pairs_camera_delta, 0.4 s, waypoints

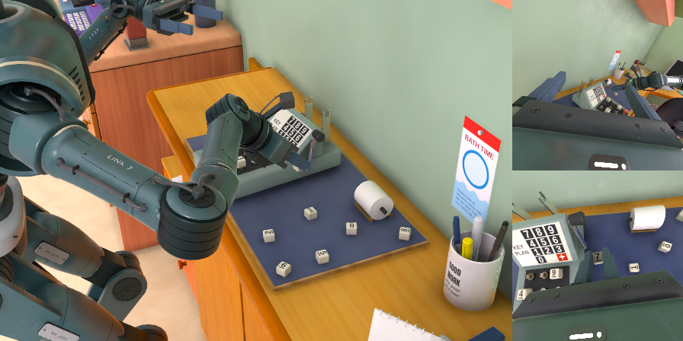R 83 -18 1252, 63 36 68, 53 44 -73, 18. L -115 -322 1392, 88 29 -38, -48 43 -76, 110. Base. Camera 1524, -4 -84 -55

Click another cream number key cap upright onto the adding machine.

R: position x=-72 y=-66 z=+67 rotation rx=+0.1 ry=+2.3 rz=+1.5 grip=-8 | L: position x=+0 y=+0 z=+0
